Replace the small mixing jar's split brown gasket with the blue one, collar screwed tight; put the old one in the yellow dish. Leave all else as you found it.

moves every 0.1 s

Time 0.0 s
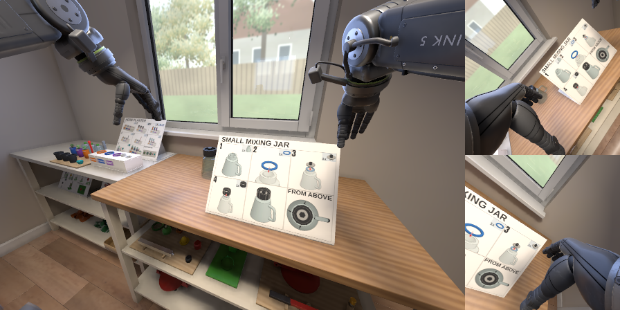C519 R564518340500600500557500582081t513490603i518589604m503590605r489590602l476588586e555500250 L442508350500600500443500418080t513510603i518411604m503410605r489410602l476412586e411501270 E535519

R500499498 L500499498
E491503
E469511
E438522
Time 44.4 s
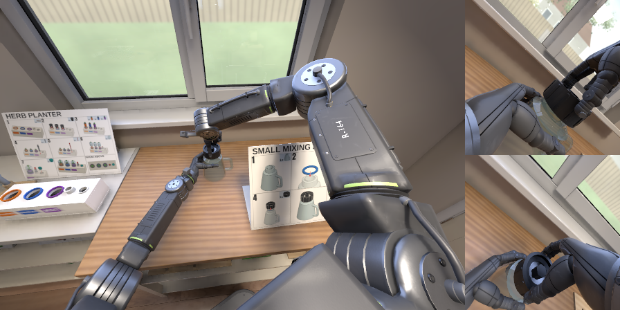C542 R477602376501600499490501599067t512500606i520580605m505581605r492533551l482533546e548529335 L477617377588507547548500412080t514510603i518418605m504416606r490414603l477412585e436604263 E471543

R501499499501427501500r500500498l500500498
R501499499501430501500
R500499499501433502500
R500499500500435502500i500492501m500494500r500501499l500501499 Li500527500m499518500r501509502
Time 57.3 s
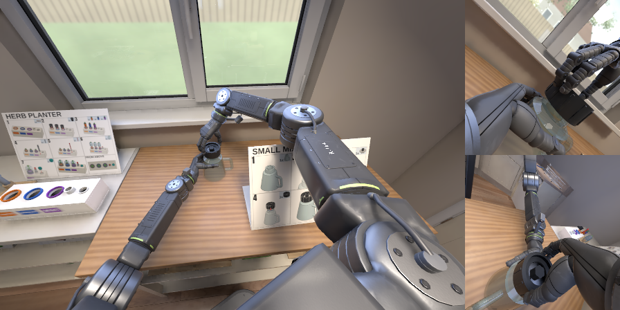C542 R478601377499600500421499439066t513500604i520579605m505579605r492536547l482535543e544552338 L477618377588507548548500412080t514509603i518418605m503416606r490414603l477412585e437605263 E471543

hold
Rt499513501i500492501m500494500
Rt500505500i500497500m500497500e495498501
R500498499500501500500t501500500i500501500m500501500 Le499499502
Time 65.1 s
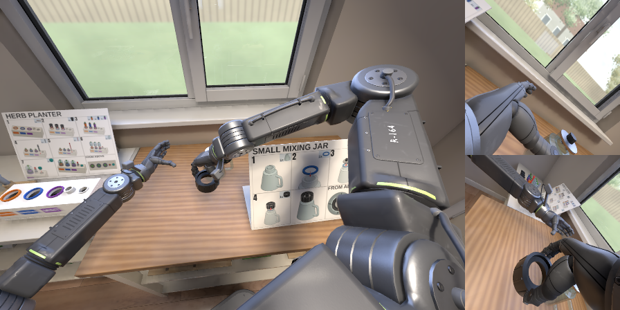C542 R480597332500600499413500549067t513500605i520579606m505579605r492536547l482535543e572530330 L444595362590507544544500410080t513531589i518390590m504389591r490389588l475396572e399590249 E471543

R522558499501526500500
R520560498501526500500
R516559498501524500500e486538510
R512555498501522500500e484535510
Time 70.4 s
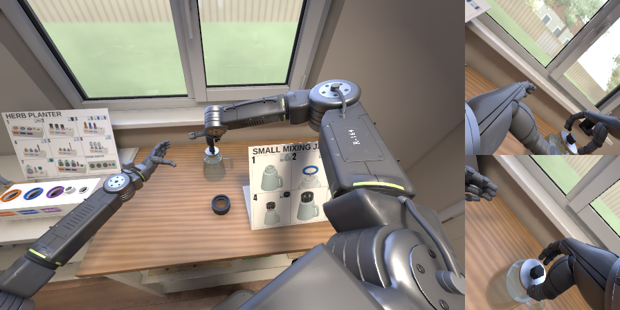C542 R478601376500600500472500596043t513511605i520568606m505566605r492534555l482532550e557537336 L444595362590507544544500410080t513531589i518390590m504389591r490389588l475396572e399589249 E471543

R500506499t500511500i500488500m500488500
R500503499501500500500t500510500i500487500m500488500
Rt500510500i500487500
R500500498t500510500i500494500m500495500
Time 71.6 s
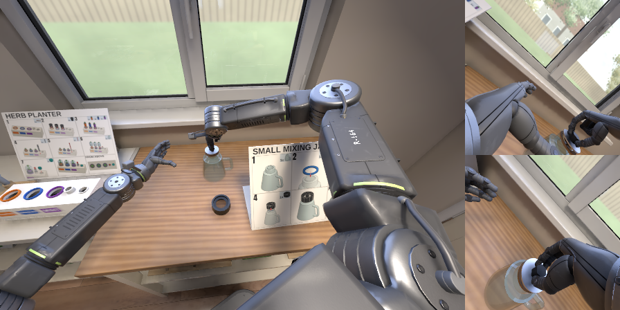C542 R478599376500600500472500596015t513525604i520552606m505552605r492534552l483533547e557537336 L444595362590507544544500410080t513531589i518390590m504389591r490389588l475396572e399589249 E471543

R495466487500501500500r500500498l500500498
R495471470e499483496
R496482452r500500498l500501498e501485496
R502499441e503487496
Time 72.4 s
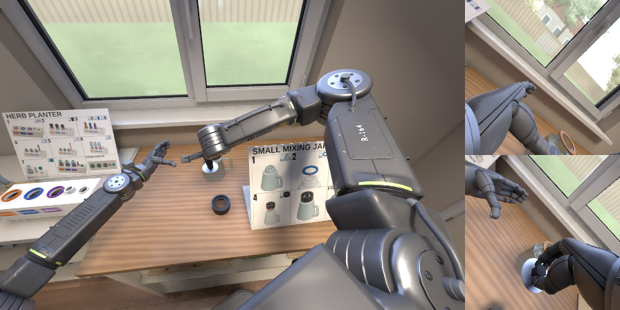C542 R480602349500600501474499597015t513525604i520552606m505552605r492534548l482535543e558532335 L444595362590507544544500410080t513531589i518390590m504389591r490389588l475396572e399589250 E471543

R493561470499507500500r499501499l500501499e462526510
R476560484500511500500e442522509
R464555496500515500500e431522505
R459545505500518500500e428516499
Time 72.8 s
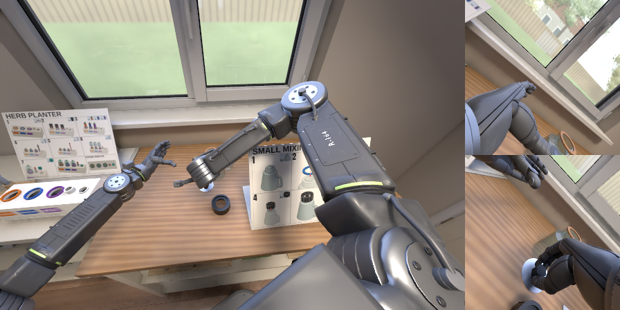C542 R473621344500600500486500599015t513525604i520552606m505552605r491535547l482536543e543539337 L444595362590507544544500410080t513531589i518390590m504389591r490389588l475396572e399589249 E471543

R460535509500518500500r500501499e433515494
R470525509501515500500e450513493
R480519507501510501500
R490516504501506501500
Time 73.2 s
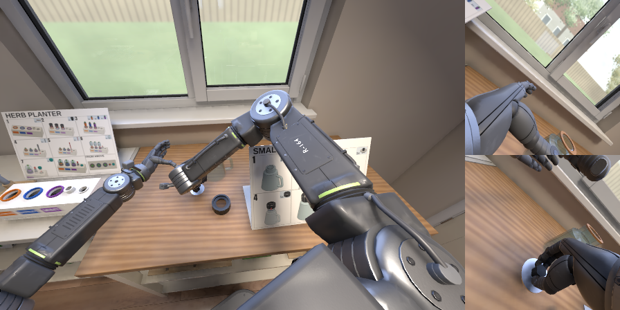C542 R463629347501600500502500600015t513525604i520552606m505552605r491536547l482536543e526543336 L445595362590507544544500410080t513531589i518390590m504389591r490389588l475396572e399589249 E471543

R496514501
R499510500
hold
hold
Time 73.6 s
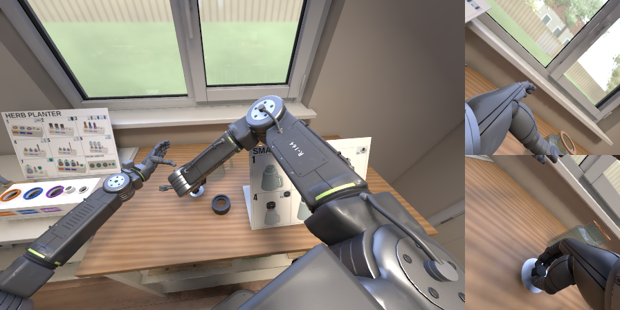C542 R462632347500600501504499600015t513525604i520552606m505552605r491536547l482536543e523546335 L444595362590507544544500410080t513531589i518390590m504389591r490389588l475396572e399589249 E471543

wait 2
R501500499
Rt501509498i499495499m500496499
Rt500501500i500500501m500499500
Rt500499500i500501500m500501500
Rt500499500i500501500m500502500
Rt500498500i500502499m500502500
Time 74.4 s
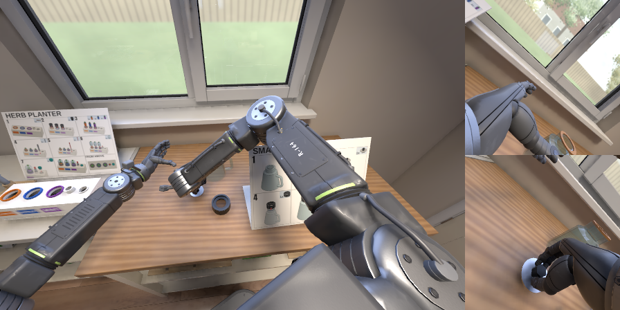C542 R462633347500600501504499600019t512523604i521553606m506554606r491536547l482536543e524546335 L444595362590507544544500410080t513531589i518390590m504389591r490389588l475396572e399589249 E471543

Rt500497500i500503500m500503500
R501494499500499500500t500492500i500511499m500508500r500499503l500499503
R501483499t500487500i499518499m500513500
R510473494500495500500t500484500i499519499m500517500r500499506
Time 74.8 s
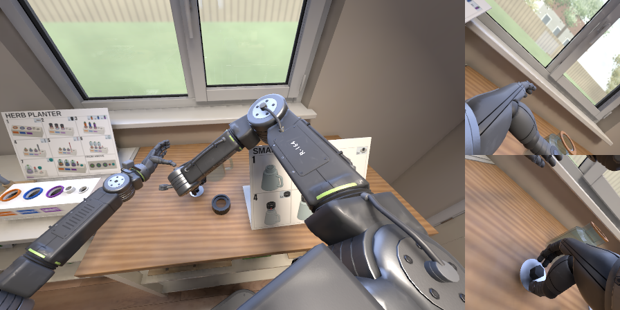C542 R463630347500600501503499600041t512513605i520568605m506565606r491535550l481535545e524546335 L444595362590507544544500410080t513531589i518390590m504389591r490389588l475396572e399589249 E471543

R526468486500489500500t500482500i499516500m500518500r500499504l501498504e531472503
R542466478500483500500t500482499i500515500m500518499r500500503l500499503
R552465473500481500500t500485498i500513499m500516499r500500502l500500502
R553461475499480500500r500500502l500500501
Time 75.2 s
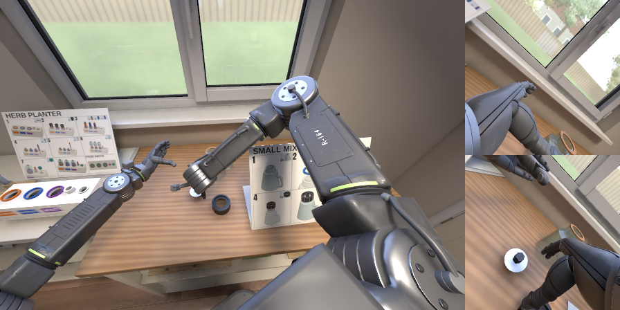C542 R475619341499600501486498599081t512492603i520587605m506587605r491534554l482534548e537536336 L444595362590507544544500410080t513531589i518390590m504389591r490389588l475396572e399589249 E471543

R546454483499482499500t500496499e569468491
R529451500499484499500e556468486
R506452521499487499500i500501500l501500501e537474487
R487459540499489499500e520490493
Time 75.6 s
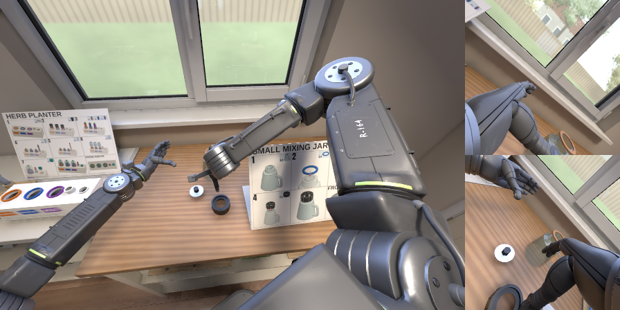C542 R483605342500600500469500595081t512490603i520589604m506590605r492534555l482533549e556527333 L444595362590507544544500410080t513531589i518390590m504389591r490389588l475396572e399589250 E471543

R476468553499492500500
R476477561500494500500
R481485566
R490492564501498501500
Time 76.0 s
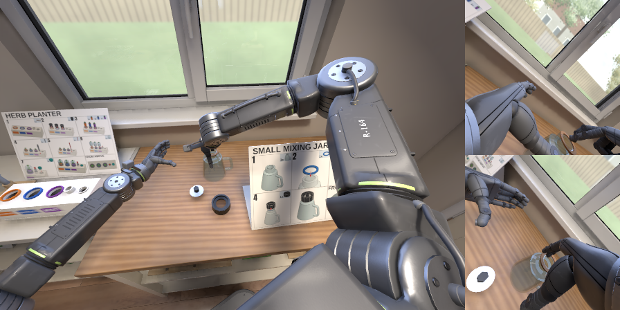C542 R476597362501600499462501593081t512490603i520589604m506590605r492534555l482533550e557527333 L444595362590507544544500410080t513531589i518390590m504389591r490389588l475396572e399589249 E471543

R502501559e499518506
R509509546e503521506
R511515529501500500500
R508514514
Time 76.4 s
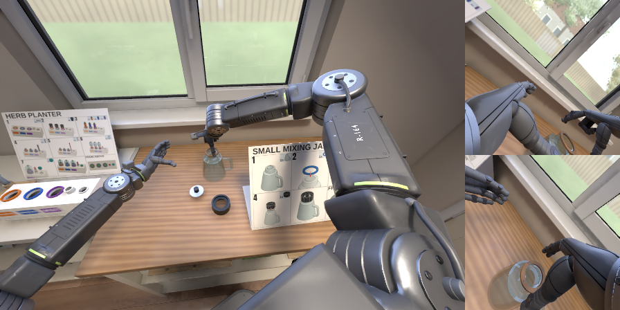C542 R477600376500600499462501592081t512490603i520589604m506590605r492534555l482533550e557532335 L444595362590507544544500410080t513531589i518390590m504389591r490389588l475396572e399589249 E471543

R504510505
hold
hold
hold
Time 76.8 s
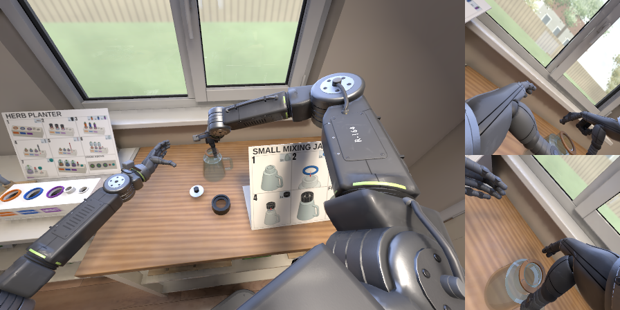C542 R478602377500600500462500592081t512490603i520589604m506590605r492534555l482533550e557534335 L444595362590507544544500410080t513531589i518390590m504389591r490389588l475396572e399589249 E471543

hold
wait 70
R500503498t500509501i500497501m500496500
R499507497t500514501i500491501m500490500
R499510497t500516501i500489501m500487500
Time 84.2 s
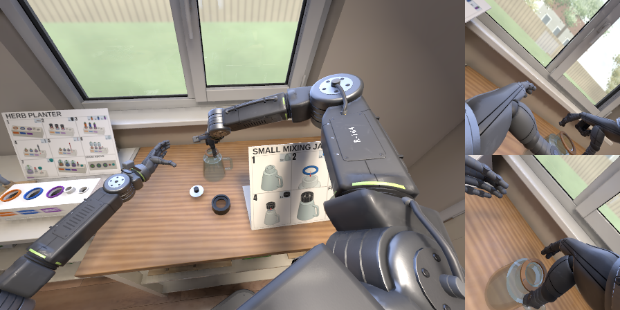C542 R478604376500600500462500592070t512500604i520582606m506583605r492534555l482533550e557534335 L444595362590507544544500410080t513531589i518390590m504389591r490389588l475396572e399589249 E471543

R499509497t500507501i500488500m500487501
R500506498t500503500i500499500m500499500
Rt500506500i500500501m500499500r500500499l500500499
Rt500507500i500501500r500500498l500500498
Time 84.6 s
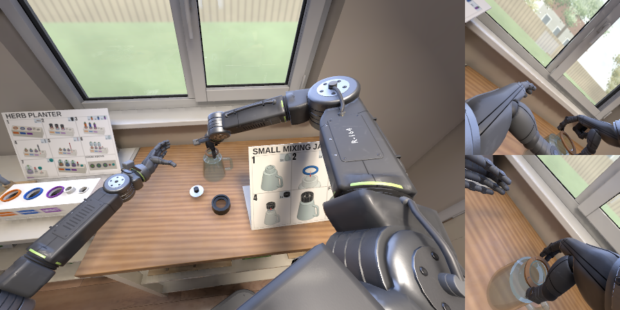C542 R478606376500600500462500592058t512506604i520578606m506576605r492534555l482533549e556536336 L444595362590507544544500410080t513531589i518390590m504389591r490389588l475396572e399589249 E471543

Ri500498500
Rm500499500r500500498l500500498
R500498500m500499500r500500498
R500492500
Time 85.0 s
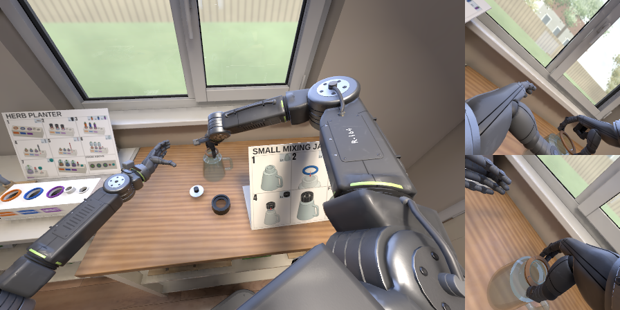C542 R478606376500600500462500592056t512507605i520576606m506575605r492534552l482533547e556536336 L444595362590507544544500410080t513531589i518390590m504389591r490389588l475396572e399589249 E471543

R502483500500498500500
R511474503500494500500t500505500r500501499
R524469506500489500500i500499500m500498500
R540470510500484500500m500497500e543495487
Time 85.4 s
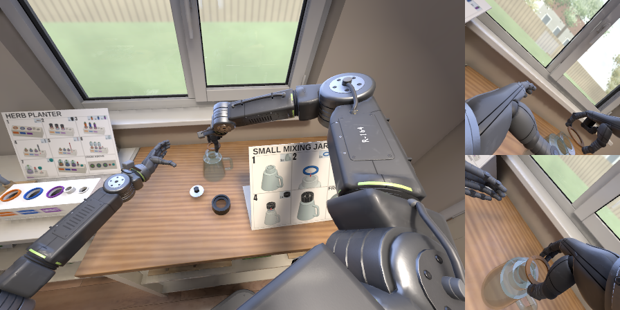C542 R482598378500600500455500589052t513511605i520576606m506575605r492535551l482533547e561534334 L444595362590507544544500410080t513531589i518390590m504389591r490389588l475396572e399589249 E471543

R553474514500480500500i500498500e551500483
R562481516500478501500m500497500e555508480
R566488516500477501500t500503500e554515478
R567496515500477500500i500499500e548518478
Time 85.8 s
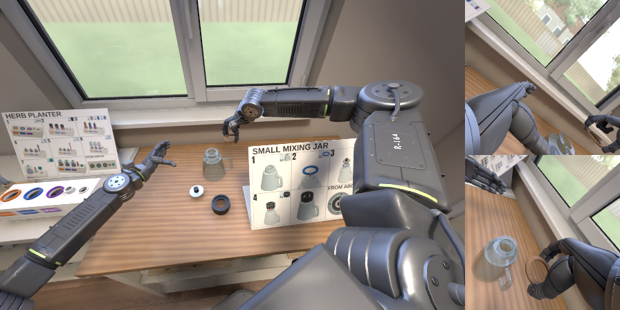C542 R501592383500600500435500576050t513512605i520574606m506574605r492535551l482533547e578535328 L444595362590507544544500410080t513531589i518390590m504389591r490389588l475396572e399589249 E471543

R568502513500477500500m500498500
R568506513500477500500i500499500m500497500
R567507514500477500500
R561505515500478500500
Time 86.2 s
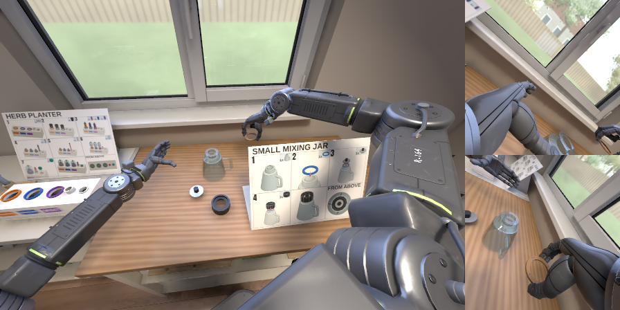C542 R523594388500600499418500558048t513512605i520573606m506572605r492535551l482533547e591542321 L444595362590507544544500410080t513531589i518390590m504389591r490389588l475396572e399589249 E471543

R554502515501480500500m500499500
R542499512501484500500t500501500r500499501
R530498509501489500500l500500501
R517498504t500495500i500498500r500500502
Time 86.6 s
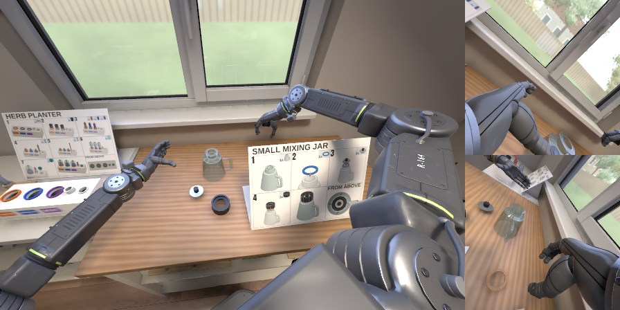C542 R536594392499600500410499543047t513513605i520573606m506572605r492534552l482533547e594545319 L444595362590507544544500410080t513531589i518390590m504389591r490389588l475396572e399589249 E471543

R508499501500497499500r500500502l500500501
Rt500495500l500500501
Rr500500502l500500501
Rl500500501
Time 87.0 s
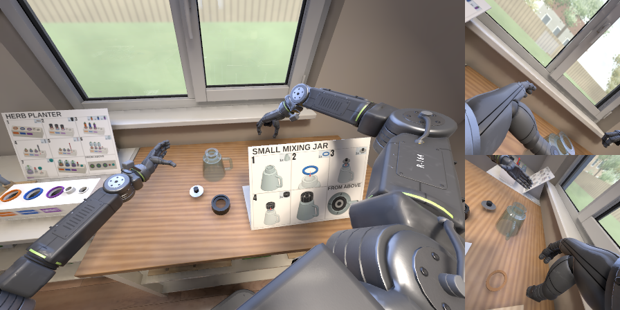C542 R538595393500600500409500541051t512508605i520572606m506572605r492534554l482533548e594546320 L444595362590507544544500410080t513531589i518390590m504389591r490389588l475396572e399589249 E471543

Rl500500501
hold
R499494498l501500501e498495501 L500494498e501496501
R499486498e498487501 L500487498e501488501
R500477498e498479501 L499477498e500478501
